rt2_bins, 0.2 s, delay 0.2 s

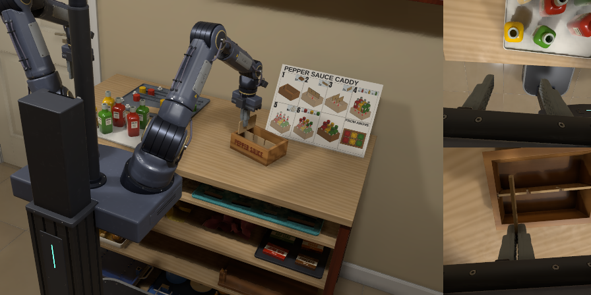R 559 -266 124, 0 1 -100, -31 -95 -1, 2. L 349 333 243, 1 0 -100, 0 -100 0, 66. Base. Camera -991 -804 962, 80 32 -50, 41 -91 7

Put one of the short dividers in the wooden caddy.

0 129 126 129 128 128 128 255 128 128 128 128 128 128 102 128 128 128
